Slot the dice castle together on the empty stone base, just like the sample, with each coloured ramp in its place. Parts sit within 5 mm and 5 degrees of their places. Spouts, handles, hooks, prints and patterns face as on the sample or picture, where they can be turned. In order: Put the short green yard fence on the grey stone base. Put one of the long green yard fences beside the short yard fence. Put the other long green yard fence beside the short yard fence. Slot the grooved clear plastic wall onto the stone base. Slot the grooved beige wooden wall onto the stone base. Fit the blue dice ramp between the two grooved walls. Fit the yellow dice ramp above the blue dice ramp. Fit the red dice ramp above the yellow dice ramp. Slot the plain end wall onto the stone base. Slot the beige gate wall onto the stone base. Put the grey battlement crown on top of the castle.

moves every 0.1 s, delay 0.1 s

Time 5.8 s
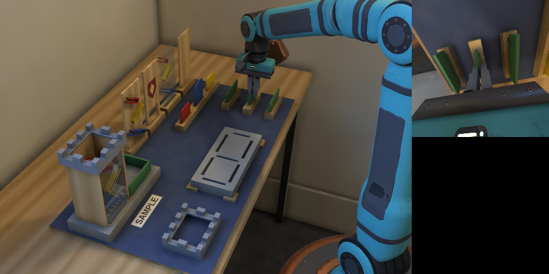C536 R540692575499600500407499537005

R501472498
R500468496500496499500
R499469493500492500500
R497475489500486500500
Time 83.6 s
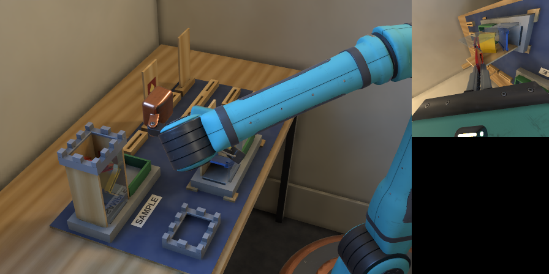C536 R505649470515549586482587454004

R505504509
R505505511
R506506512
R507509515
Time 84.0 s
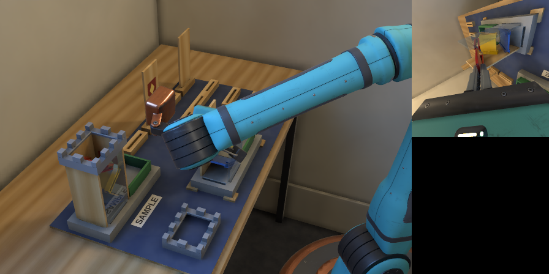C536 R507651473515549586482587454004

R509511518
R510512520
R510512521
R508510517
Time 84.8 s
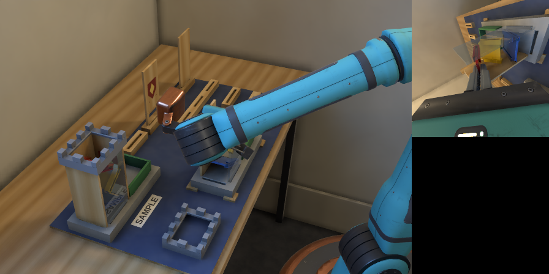C536 R511658483515549586482587454004

hold
R501499500500500500515
hold
hold
hold
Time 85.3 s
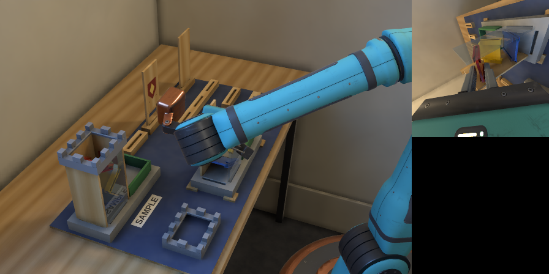C536 R511658483515549586482587454019

R500498500
R499496496
R497493492
R495489485
R494484481499501501500
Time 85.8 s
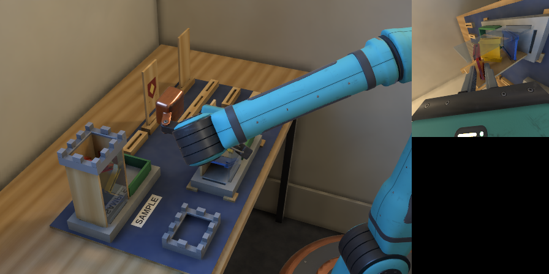C536 R510656481515549586482587454019

R496480488498504503500
R499476500497508505500
R503474516496512507500
R505473529495515509500
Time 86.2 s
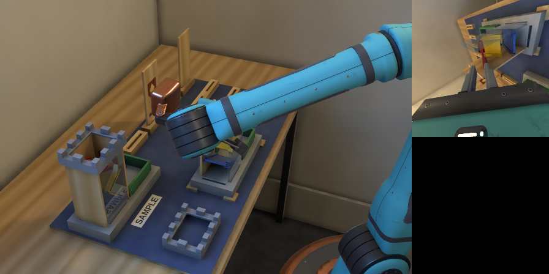C536 R509649479519553583474584452019

R505476540494517511500
R503479548493518512503
R499485553493519513500
R496490557493519513500
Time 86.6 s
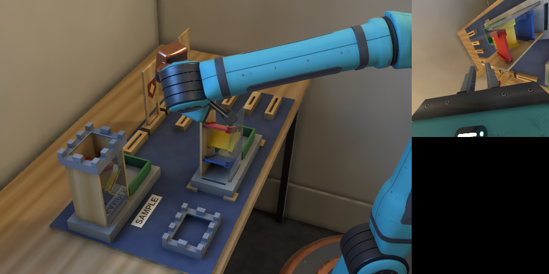C536 R509641495528563573453575453022

R493495559493519513500
R491498560493519513504
R490499560493519513500
R490501560493519513500
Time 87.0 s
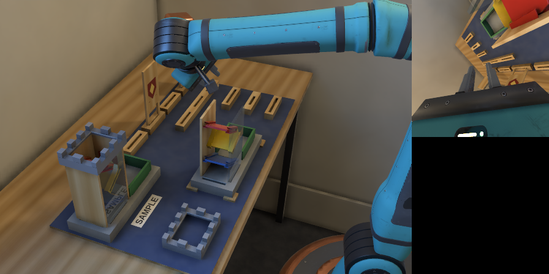C536 R506640515533574559433562460026

R490501560493518513500
R489502560493518513500
R488502560493519513500
R488502560493519513503
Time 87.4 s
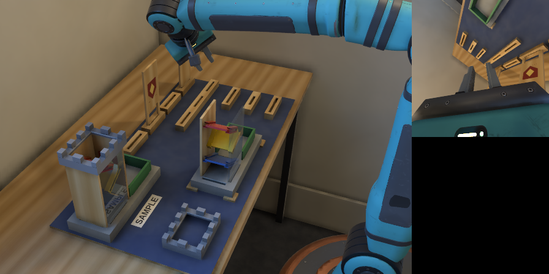C536 R502641535533584544416547472026

R488502559493519513500
R488502559493519513500
R488502559493519513500
R487502559493519513500
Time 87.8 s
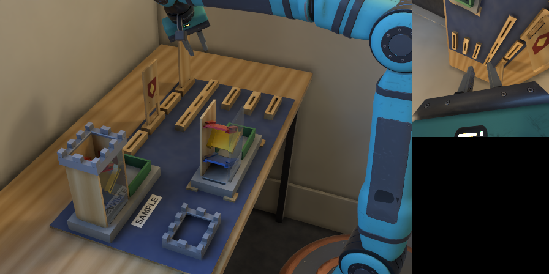C536 R497642556528592528406532489029

R487502559493518513500
R487502559493518513500
R487503559493519513500
R486504558493519513500
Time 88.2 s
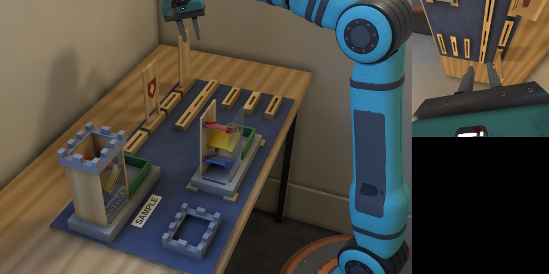C536 R492643577518597514402517509029

R487504555493518512500
R487505550494517512500
R490507542494516511500
R491511534495513509500
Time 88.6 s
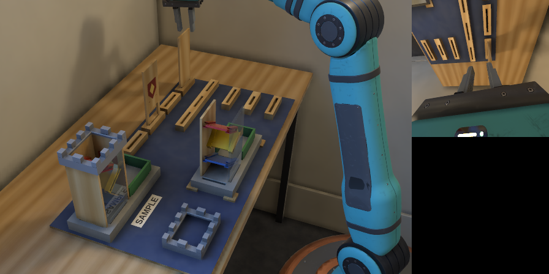C536 R487646595506600503404504529029

R494517522497509506500
R497522511
R499520503
R501514499
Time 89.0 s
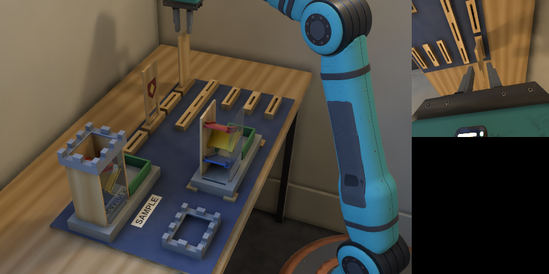C536 R485653601501600500407501536029

R500507499
hold
hold
hold
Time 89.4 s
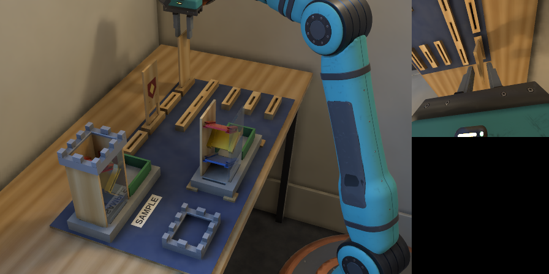C536 R485655601501600500407500536029

R501498499
hold
R501498498
hold
hold
R500498498500500500471
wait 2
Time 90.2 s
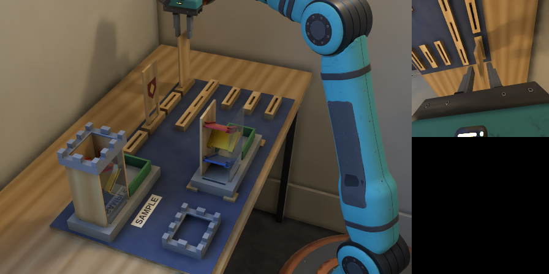C536 R485655601501600500407500536008

hold
R501498499
hold
R501495499
R501491499
R501483498
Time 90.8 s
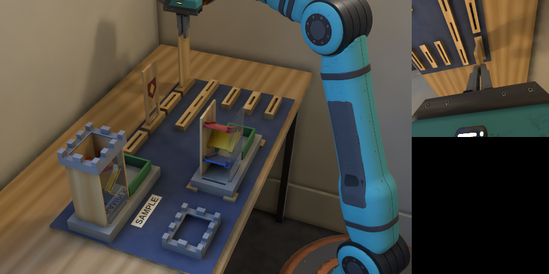C536 R485654601501600500407500536005

R500474497
R500469491500498501500
R499471481500494501500
R499477466500489501500
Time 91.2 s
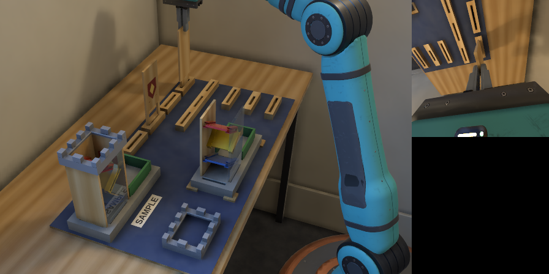C536 R485646599500600500406500535005

R498484452500484501500
R498489440500480502500
R498491433500479502500
R498492429500478502500
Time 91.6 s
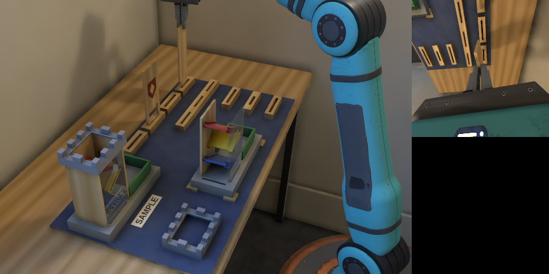C536 R484641583499600500401499516005

R498493428500478502500
R498494428499478502500
R498494428499478502500
R498495428499478502500
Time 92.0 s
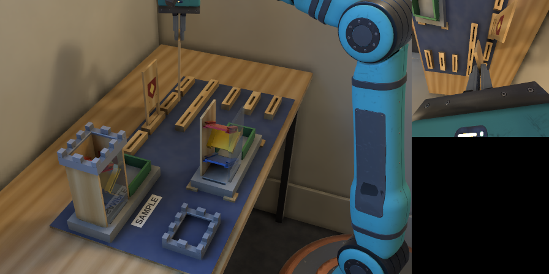C536 R484639559497600499401497490005

R498495428500478502500
R499496428500478502500
R499496428500479502500
R499496428499479502500
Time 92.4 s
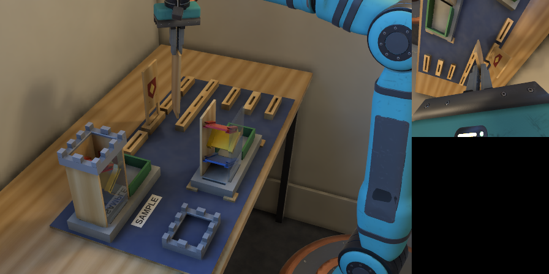C536 R483638534495600498407495464005

R499496428499479502500
R500496428500478502500
R502497428500478502500
R507497429500478501500
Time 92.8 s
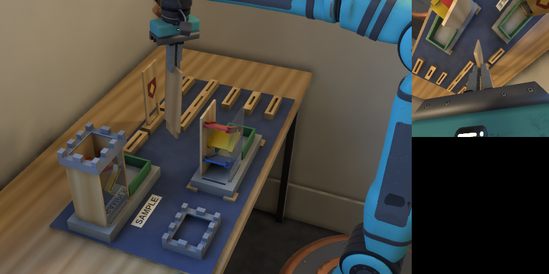C536 R483638509494600497419493441005

R513499431500478501500
R523500435500477500500
R533501442501477499500
R541502453502477498500
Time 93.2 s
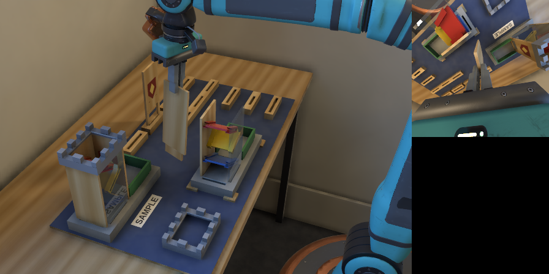C536 R489638486494600496438494422005

R545504465503479497500
R543508479503482496500
R536512491502487497500
R525514500502492498500
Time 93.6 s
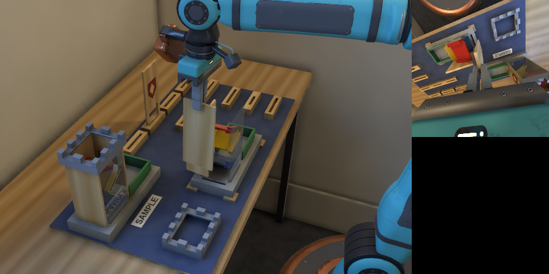C536 R503640475498600499459498409005

R515512505501496499500
R507508505
R503504503
hold
